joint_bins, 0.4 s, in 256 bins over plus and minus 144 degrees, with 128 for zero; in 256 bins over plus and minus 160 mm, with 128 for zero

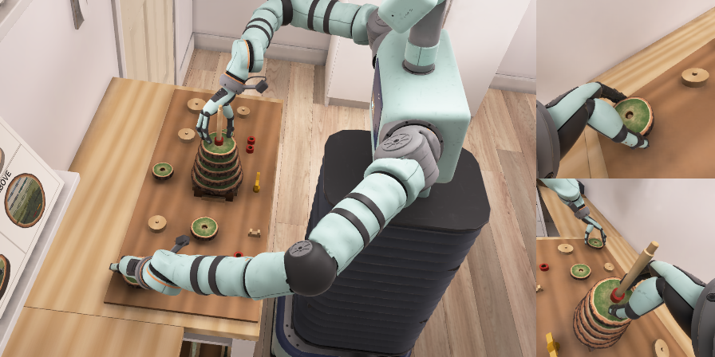R joints 77 45 -64 113 81 -70 83, 456 25 178, -18 29 -94, 87 50 -2, 39, tips 13 13 105, 20 65 105, 5 65 105. L joints 64 72 -82 76 134 -27 -2, 578 340 36, -6 -40 -91, -99 13 0, 75, tips 13 3 104, 18 -85 106, 4 -84 105. Torso joints 242. Base. Camera 347 1019 1083, -2 -69 -72, -99 -8 10

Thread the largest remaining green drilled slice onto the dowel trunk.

128 130 129 128 130 129 125 123 128 128 128 128 128 128 128 128 128 128 128 128 128 128 128 128 188 128 128 128 128 128 128 128 128 128 128 128 128 128
